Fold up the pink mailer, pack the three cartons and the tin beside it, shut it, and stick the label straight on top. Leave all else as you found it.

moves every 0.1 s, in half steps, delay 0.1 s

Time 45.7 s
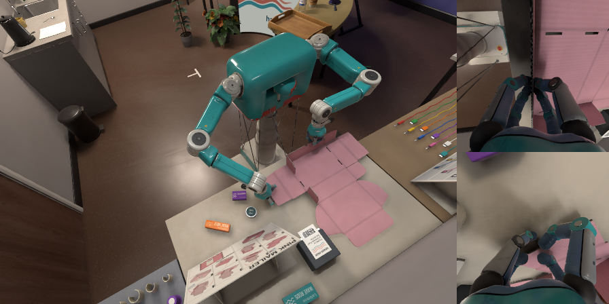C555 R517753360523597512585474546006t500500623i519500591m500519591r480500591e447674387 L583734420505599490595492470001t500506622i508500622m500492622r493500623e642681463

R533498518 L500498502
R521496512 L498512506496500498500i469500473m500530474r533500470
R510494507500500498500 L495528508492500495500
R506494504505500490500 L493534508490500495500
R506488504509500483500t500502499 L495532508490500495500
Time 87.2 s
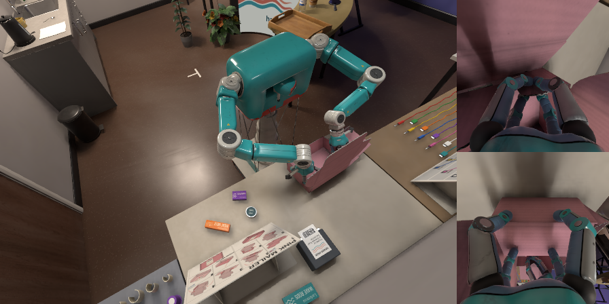C555 R564733377526595515522479595085t500451623i549500623m500549623r452500623e480670380 L615745403525585454591463481001t500508623i508500622m500493623r493500623e655687475

R504524504497498508500r497500500 Lt499490495i484501490m498518488r514501492
Lt499490495i484501490m498518488r514501492
Rr496500500 Lt499490495i484501490m498518488r514501492
Lt499490495i484501490m498518488r514501493
Lt499490495i484501490m498518488r514501493
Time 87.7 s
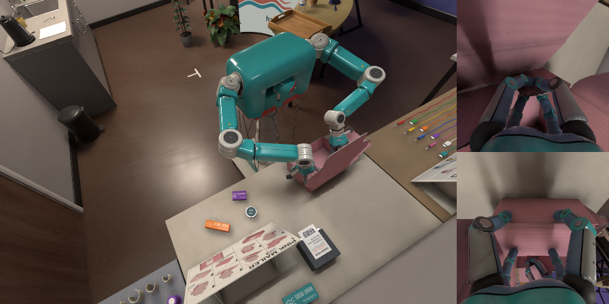C555 R564733377524596514521481596086t500451623i549500623m500550623r452500623e481670380 L615745403525585454591463481001t500508623i508500622m500493623r493500623e655687475

R500516504500502504500 Lt499490494i484501490m498518488r514501492
R498506502500502500500 Li484501490m498518488r514501492
R498500502500502498500r496500501 Li484501490m498518488r514501492
R498500502 Lt499490495i484501490m498518488r514501492
Rm500502501r501500500 Lt499490495i484501490m498518488r514501492
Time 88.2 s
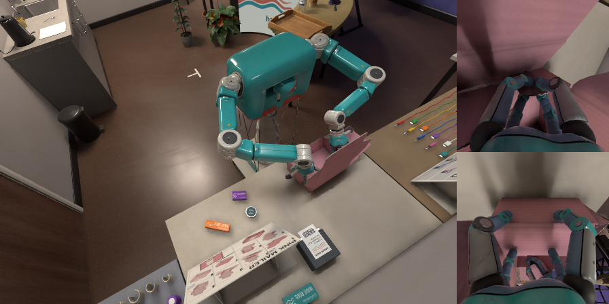C555 R564733377526595515522479595085t500451623i549500623m500549623r448500623e480671380 L615745403525585454591463481001t500508623i508500622m500493623r493500623e655687475

R498500500r503500500 Lt499490495i484501490m498518488r514501492
Lt499490495i484501490m497518488r514501492
Lt499490495i484501490m497518488r514501493
Lt499490495i484501490m497518488r514501493
Lt499490495i484501490m497518488r514501493
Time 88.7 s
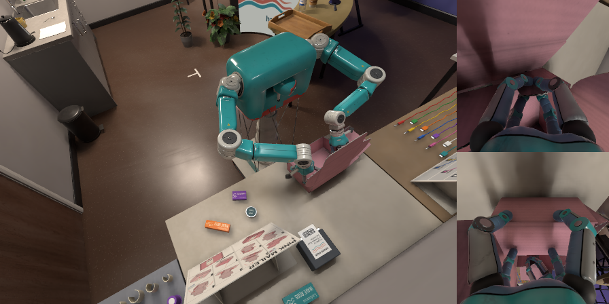C555 R564733377525596515523479595085t500451623i549500623m500549624r450500623e480670380 L615745403525585454591463481001t500508623i508500622m500493623r493500623e655687475

Lt499490495i484501490m497518488r514501492
Rm500503500 Lt499492495i486501491m498516490r512501493
L500504502t500496498i494500496m499507496r505501497
L500502502t500501500i501500500m500499500r499500500
L500500502t500502500i502500500m500498500r498500500
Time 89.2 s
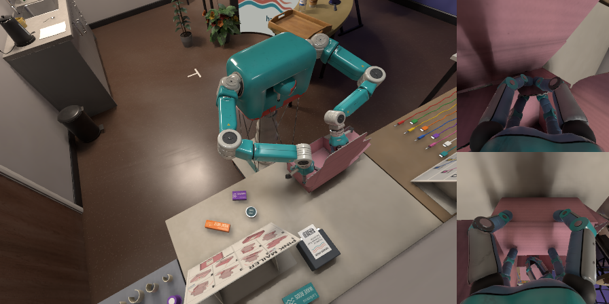C555 R564733377525596514523480595085t500451623i549500623m500549624r450500623e480670380 L615745404525585454591463481002t500508623i509500622m500493623r493500623e655687475

Rm500502500 Lt500503500i503500500m500497500r497500500
R498502500500500500500 Lt500504500i504500500m500496500r496500500
L500498500t500511500i511500500m500488499r488500500
L495488508t500516500i518500500m500482499r483500500
L491472517502500502500t500512500i513500501m500486500r487500500
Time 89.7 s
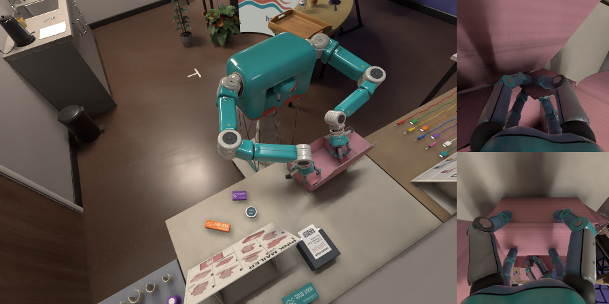C555 R564733377526596515523479595087t500451623i549500623m500551623r450500623e480670380 L615745404525586455591463481013t500514623i514500623m500487623r487500623e655687475

Rm500500499 L485448535521496514500i507500500m500492500
L480426551546494525500i501500500
L476438554560496532500
Rm500499501r501500500 L476468548560500534500
Rm500499501 L484488529540500525500
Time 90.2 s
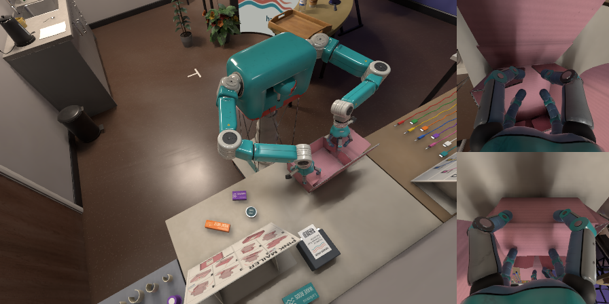C555 R564733377526596515523479595087t500451623i549500623m500550623r450500623e480670380 L611733414511598482596485476038t500526623i526500623m500474623r474500623e656679475

Rr502500500 L493496512517500511500
hold
Rm500498500
hold
Rm500497500
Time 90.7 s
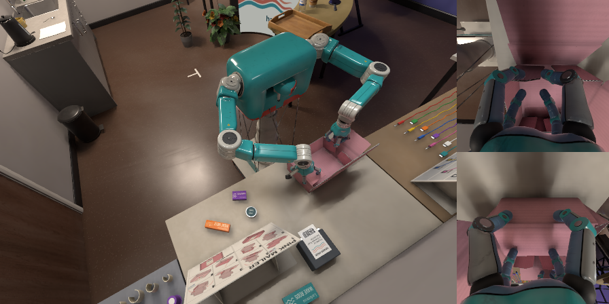C555 R564733377526596515523479595087t500451623i549500623m500551623r451500623e480670380 L608732418499600500597501475038t500526623i526500623m500474623r474500623e655679474

Rr502500500
L498496502
Rm500497500
hold
Rm500496500
hold
L498506502t500495500i496500500m500504500r505500500
L498528502
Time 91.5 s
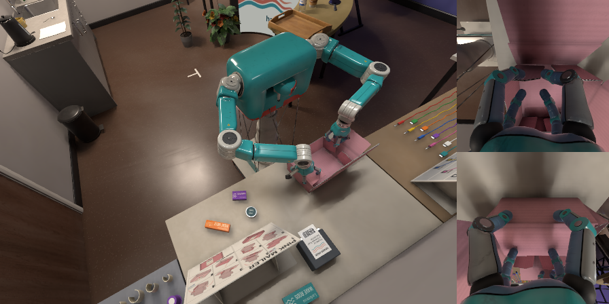C555 R564733377526596515523479595086t500451623i549500623m500550623r451500623e480670380 L608731418499600500597501475038t500526623i525500623m500474623r474500623e655679474

L500542502t500495500i496500500m500504500r505500500
L500540502t500495500i496500500m500504500r506500500
L500528502t500495500i496500500m500504500r505500500
L500512500t500495500i496500500m500504500r506500500
Rr501500500 Lt500495500i496500500m500504500r506500500
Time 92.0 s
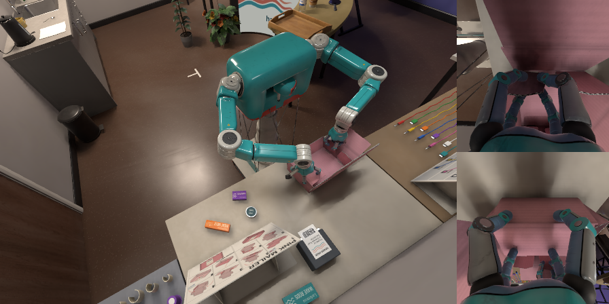C555 R564733377526596515523479595086t500451623i549500623m500549623r451500623e480670380 L608741419499600500597501475024t500518623i520500623m500480623r482500623e654684474

Rm500497501 Lt500495500i496500500m500504500r506500500
Lt500495500i496500500m500504500r506500499
Lt500495500i495500500m500505500r506500499
Rr499500500 Lt500495500i495500500m500505500r506500500
Rr499500500 Lt500495500i495500500m500505500r505500500
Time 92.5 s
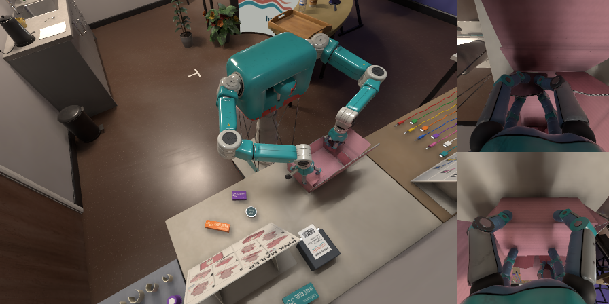C555 R564733377526596515523479595085t500451623i549500623m500549623r452500623e480670380 L608741418499600500597501475011t500511623i514500623m500486623r489500623e654684474

Lt500500499i495500500m500505500r500500499
Lt500501499i495500500m500503500r499500499
L500502500i495500500m500500499
L503510492i494500500
Rm500497500 L505516484t500495498i495500497m500507497r506500497
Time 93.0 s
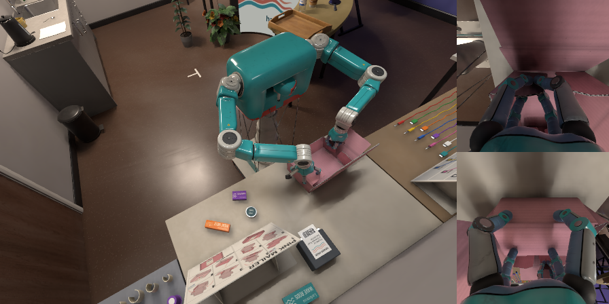C555 R564733377526596515523479595085t500451623i549500623m500549623r451500623e480670380 L608741418499600500597501475009t500511623i508500624m500488623r489500623e654684474

L505516482t500491496i489500493m500514494r513500494
L503514486t500488493i484500488m500519490r518500489
L501510492t500490494r516500490
L500506498i485500490m500515491r515500491
Rm500498500 Li486500491
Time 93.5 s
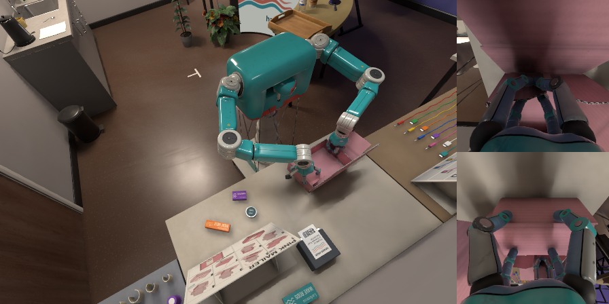C555 R564733377525596515523479595085t500451623i549500623m500548623r451500623e480671380 L609745415499600500597501475003t500508622i507500622m500491622r492500622e652686473

hold
hold
R504510500498500504500
R506518498496500506500
R506512498m500499500
hold
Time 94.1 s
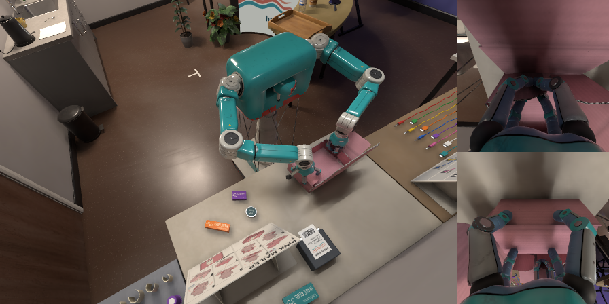C555 R564735377523596514523481595085t500451623i549500623m500549623r451500623e481671380 L609745415499600500597501475003t500508622i507500622m500492622r492500622e652686473

R500502500498500502500
hold
Li486500492m501515491
Lm501515491
Lt500493496i490500494m501512494r511500494
L500496502t500498499i496500498m500504498r504500498
L500494502t500501500i501500500m500499500r499500500
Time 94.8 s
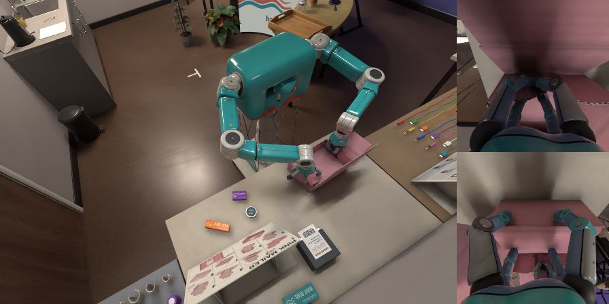C555 R565736377523596513523481596085t500451623i549500623m500549623r451500623e482671380 L609745415499600500597501475003t500508622i507500623m500491622r492500623e652686473

L500492502t500502500i502500500m500498500r498500500
Lt500503500i503500500m500497500r497500500
Rm500499501 Lt500504500i504500500m500496500r496500500
L500492500t500514500i515500500m500487500r487500500
L500474500t500514500i516500500m500485500r486500500
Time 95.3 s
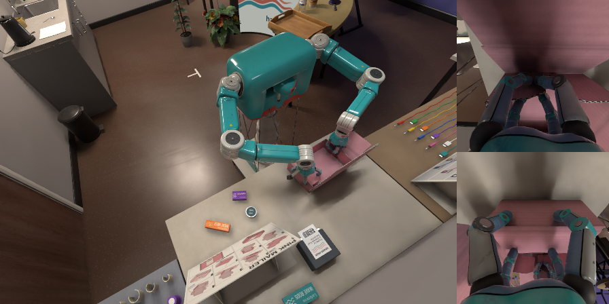C555 R565736377523597513523481596085t500451623i549500623m500549623r451500623e482671380 L609745415499600500597501475012t500513623i511500623m500487623r487500623e652686473

L500454500496500498500i513500500m500489500
L505444492479500488500i506500500
Rm500499500 L513448481462500477500
L522476468444500466500
L525506458438500464500
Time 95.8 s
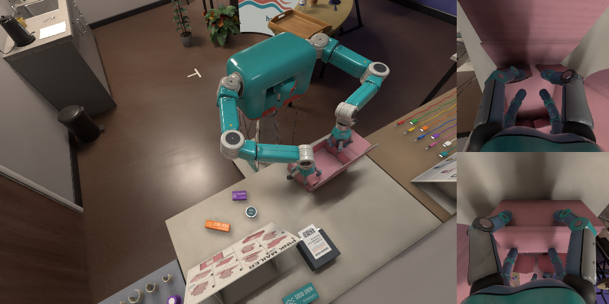C555 R565736377523597513523481596085t500451623i549500623m500549623r451500623e482671380 L612733411512597479596483476038t500526623i525500623m500475623r475500623e655680474

L514510471460500477500
L503502490
hold
hold
hold
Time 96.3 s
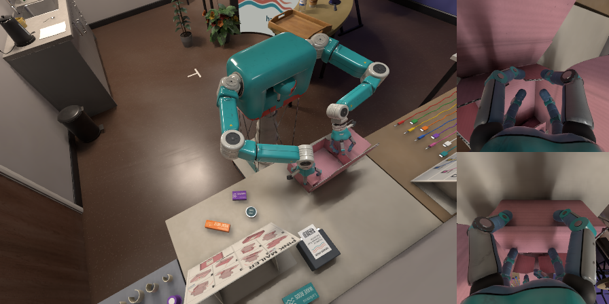C555 R565736377523597513523482596085t500451623i549500623m500549623r451500623e482671380 L615735405525587457592465483038t500526623i525500623m500475623r474500623e656681475

hold
L505516492t500496500i496500500m500504500r504500500
L511534485
L511536483i496500500r504500500
L507526486t500496500i496500500m500504500r505500500
L502512494i496500500m500504500
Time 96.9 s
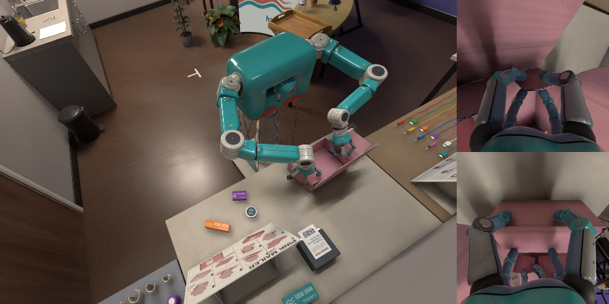C555 R565736377522597513523482596085t500451623i549500623m500549623r451500623e482671380 L617741402525587458592465483031t500522623i522500623m500478623r478500623e655684475

Rm500500501 Lt500496500i496500500r505500500
Lt500496500i495500500m500504500r505500500
L500498500i495500500m500504500r505500500
Lt500496500i495500500m500504500r505500500
Lt500496500i495500500m500504500r505500500
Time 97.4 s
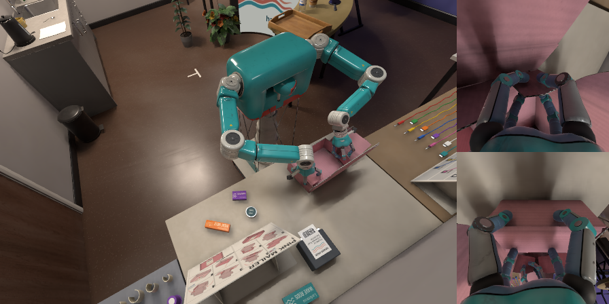C555 R565736377523597513523482596085t500451623i549500623m500549624r451500623e482671380 L617743401525587457592465483020t500517623i516500623m500483623r484500623e655685475

Li495500500m500504500r505500500
Rm500500499 Lt500496500i495500500m500504500r505500500
Lt500496501i495500500m500504501r505500500
Lt500496500i499500499m500504500r501500499
L498500504498500500500t500496500i500500499m500505500r500500499
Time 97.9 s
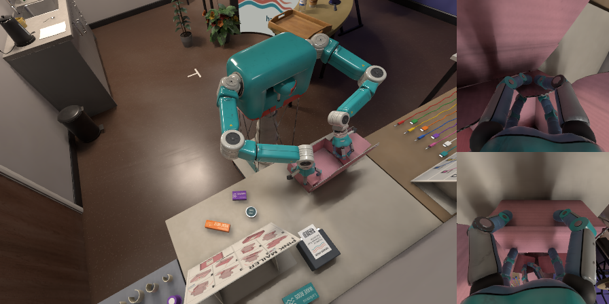C555 R565736377523597513523482596086t500451623i549500623m500549623r451500623e482671380 L617743401525587457592465483010t500511623i511500624m500488623r489500624e655685475

L495504508496500498500t500495500m500506500
L495506510t500499499i498500499m500501499r503500499
L493506510t500495497i492500496m500506496r510500496
Rm500499501 L495508508t500491494i485500493m500512492r515500492
L495510508t500489493i483500490m500515490r517500490
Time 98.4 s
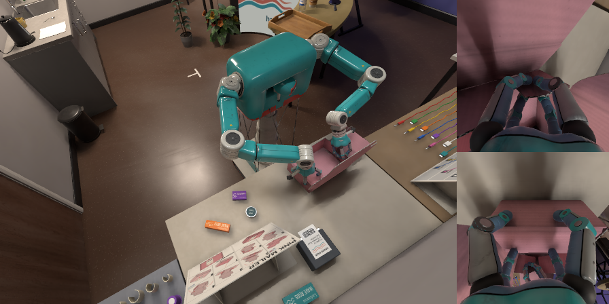C555 R565736377523597513523482596086t500451623i549500623m500549623r451500623e482671380 L616744402526586456592464483004t500509623i510500623m500492623r490500623e655686475

L498508506500500500500i484500491
Li485500491m500514491r515500491
hold
hold
R498512504498500506500
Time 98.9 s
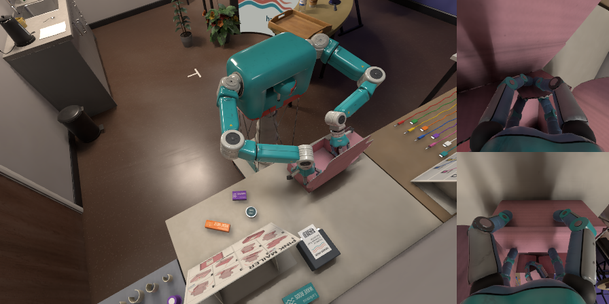C555 R565736377522597513523482596085t500451623i549500623m500549623r451500623e482671380 L616745403526586455592464483001t500508622i509500622m500493622r491500622e655687475

R496524506493500510500
R496528506491500513500
R494524502491498515500
R496514500
hold
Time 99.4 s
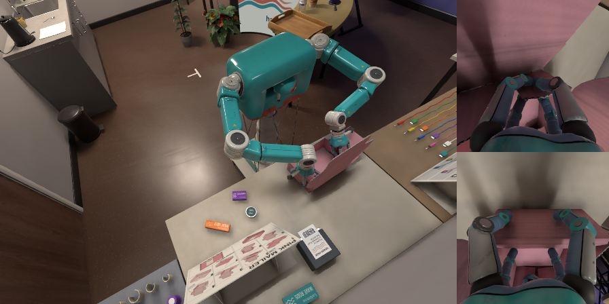C555 R564742377513599508524489597085t500451623i549500623m500549623r451500623e486672380 L616745403526586455592464483001t500508622i509500622m500493622r491500622e655687475

hold
R498500500
R500500500496500500500t500504500i496500500m500496500r504500500
R504502500480502499500r505500500
R510502501464502493500t500504500i495500500r505500500e506480498
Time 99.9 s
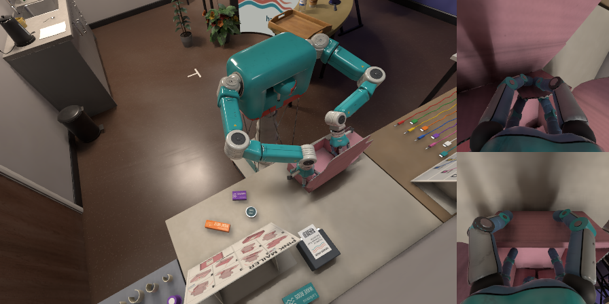C555 R563743377513599505524492597084t500452623i548500623m500549623r452500623e487673380 L616745403526586455592464483001t500508622i509500622m500493622r492500622e655687475

R510504499459502491500t500504500i495500500m500495500r505500500 Le502494498
R502508494457502491500t500505500i495500500r505500500
R501508492457502489500i495500500m500495500r505500500
R500510494459504487500t500505500i495500500m500495500r505500500
R498510494461502483500t500505500i495500500r505500500 Lt500490494i485501491m500513492r514501492
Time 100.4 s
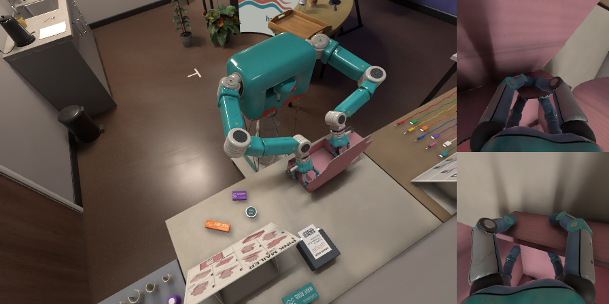C555 R565745375521592467527527592075t500459623i541500623m500547623r459500623e487670380 L616745403526586455592464483001t500508622i509500622m500493622r492500622e655686475

R499510492465500481500t500505500i495500500m500495500r505500500
R498508494479500488500t500499500i500500499m500495500r505500500
R496508496t500498500i502500500m500495500r505500500
R496508496m500495500r505500500
R494510496m500495500r505500500
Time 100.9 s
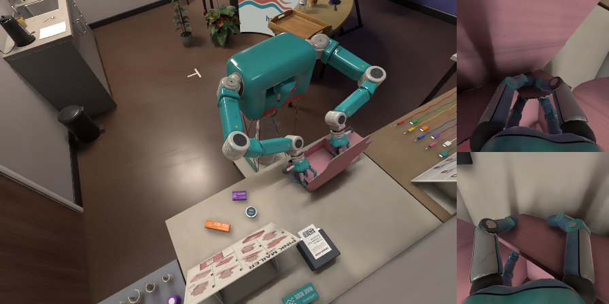C555 R565747373530581450531541586069t500461623i539500623m500543623r466500623e486674380 L616745403526586455592464483001t500508622i509500622m500493622r491500622e655686475

R494510496m500495500r505500500
R492510495m500495500r505500500 Li485501491r514501492
R490512493m500495500r505500500 Li485501491r514501492
R490512493m500495500r505500500 Li485501491r514501492
R488512493m500495500r505500500 Li485501491r514501492
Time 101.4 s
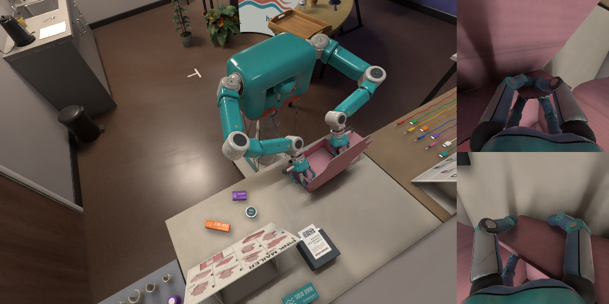C555 R565747373529582451531541586067t500460623i540500623m500540623r473500623e486674380 L616745403526586455592464483001t500508622i509500622m500493622r491500622e655686475

R489512491m500495500r505500500 Li485501491r514501492
R489512491m500495500r505500500 Li485501491r514502492
R489512491m500494500r501500500 Li485502491m501513492r514502492
R487512491 Li485502491m501513492r514502492
R487512491m500494500 Li485502491m501513492r514502492
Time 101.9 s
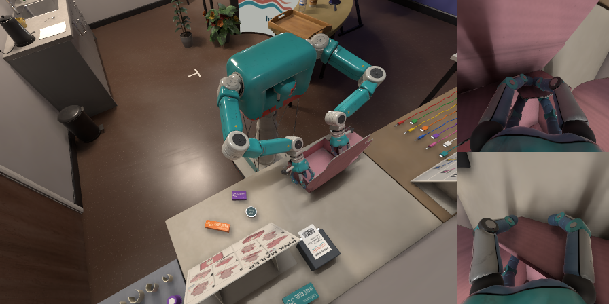C555 R564748373529582451532540586064t500460623i540500623m500538624r476500624e485674380 L616745403526586455592464483001t500508622i509500622m500493622r491500622e655686475

Rt500510498i485500497m500485496r515500494 Li485502491m501513492r514502492
Rt500521494i471500491m500471489r528500485 Li485502491m501513492r514502492
Rt500527489i463500483m500463481r536500476 Li485502491m501513492r514502492
Rt500519492i473500487m500472485r531500479 Li485502491m501513492r514502492
Rt500514494i476500488r530500479 Li485502491m501513492r514502492
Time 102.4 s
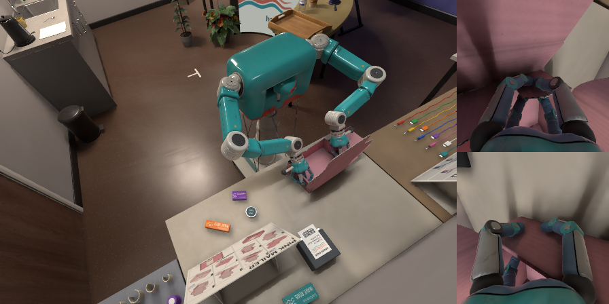C555 R564747372530582451531540586038t500474620i526500620m500525621r482500622e485674380 L616745403526586455592464483001t500508622i509500622m500493622r491500622e655686475

Li485502491m501513492r514502492
Li485502491m501513492r514502492
Li485502491m501513492r514502492
Li485502491m501513492r514502492
Li485502491m501513492r514502492
R490512493 Li485502491m501513492r514502492
R490508493 Li485502491m501513492r514502492
R492502495 Li485502491m501513492r514502492
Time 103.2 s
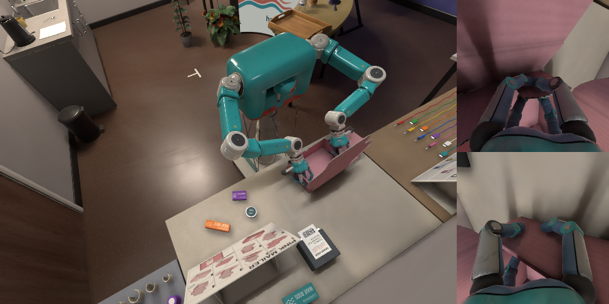C555 R564747372530582451531540586037t500475620i526500620m500525621r483500621e484674380 L616745403526586455592464483001t500508622i509500622m500493622r491500622e655686475

R492498495 Li485502491m501513493r514502492
R492496495m500478488 Lt500489494i485502491m501513493r514502492
Li485502491m501513493r514502492
Rm500497500r517500488 Li485502491m501513492r514502492
Rt500515494i476500487m500488495r525500485 Li485502491m501513492r514502492
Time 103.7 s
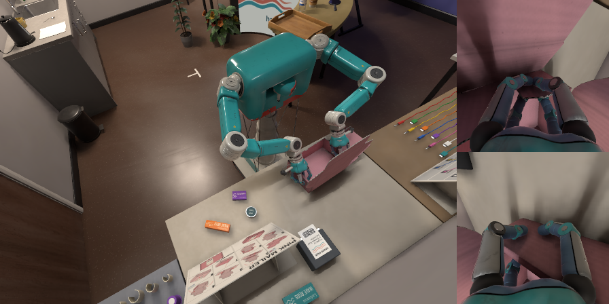C555 R563747372530582451531541586014t500480618i519500619m500508613r494500616e484674380 L616745403526586455592464483001t500507622i509500622m500493622r491500622e655686475

Rr525500484 Li485502491m501513492r514502492
Rm500488493 Li485502491m501513492r514502492
Rt500514492i476500485m500488491r525500481 Lt500489493i485502491m501513492r514502492
Li485502491m501513492r514502492
R498508496 Li485502491m501513492r514502492
R496514496 Li485502491m501513492r514502492
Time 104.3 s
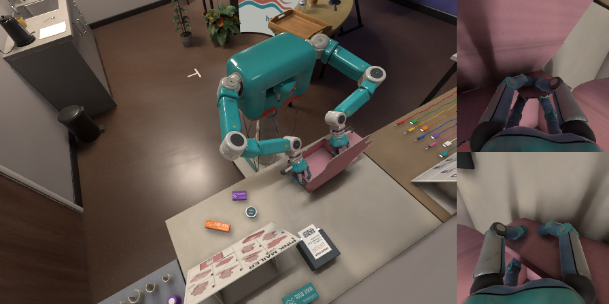C555 R563747372530581450531541586013t500481620i519500620m500507615r494500618e483674380 L616745403526586455592464483001t500507622i509500622m500493622r491500623e655686475

R496518496 Li485502491m501513492r514502492
R496522496 Li485502491m501513492r514503492
Li485502491m501513492r514503492
R496522496 Li485502491m501513492r514503492
Li485503491m501513492r514503492
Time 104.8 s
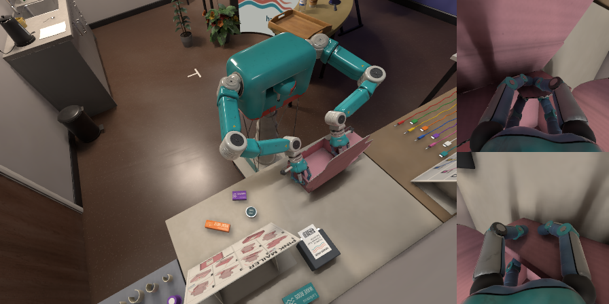C555 R563747372531581450530542586013t500481620i519500620m500507615r494500618e483674380 L616745403526586455592464483001t500507622i509500622m500493622r491500623e655686475

Li485503491m501513492r514503492
Li485503491m501513492r514503492
Li485503491m501513492r514503492
Ri476500486m500488492r525500481 Li485503491m501513492r514503492
Rt500508496i484500492m500495497r515500490 Li485503491m501513492r514503492
R494520494t500497501i499500500m500511505r493500501 Li485503491m501513492r514503492
Rt500488503i511500503m500523507r477500504 Li485503491m501513492r514503492
R496516496t500487504i514500504m500525508r473500505 Li485503491m501513492r514503492
R496510496i515500504r474500504 Li485503491m501513492r514503492
R498502498t500496501i507500502m500508502r488500502 Li485503491m501513492r514503492
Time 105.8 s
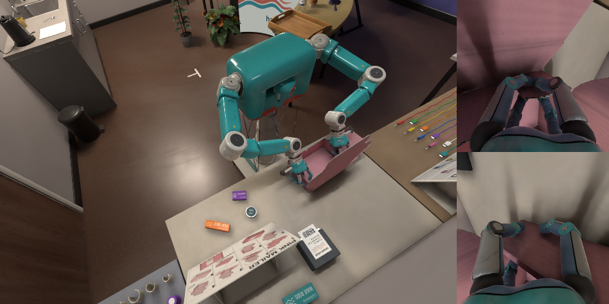C555 R562748371529582451531541586039t500472622i526500622m500524622r478500622e483674380 L616745403526586455592464483001t500507622i509500622m500493622r491500623e655686475

R498492500506500502500i502500500m500502500r497500500 Li485503491m501513492r514503492
R496478502517500509500r502500500 Li485503491m501513492r514503492
R496464506531500518500 L502502500500500500500i485503491m501513492r514503492
R497456510544500525500 Li485503490m501513492r514503492
R495446514548500528500 Li484503490m501513492r514503492
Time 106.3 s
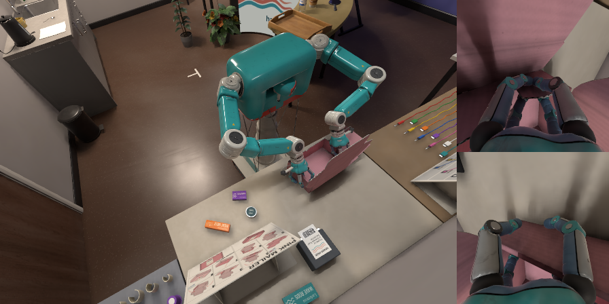C555 R561744372522590463528531591050t500468623i532500623m500532623r467500623e483669380 L616745403526586455592464483001t500507622i509500622m500493622r491500622e655686475

R491440515546500527500 Li485503491m501513492r514503492
R485446511537500521500 Li485503491m501513492r514503492
R480460505525500514500 Li485503491m501513492r514503492
R476484498514500507500 Li485503491m501513492r514503492
R478502494 Li485503491m501513492r514503492
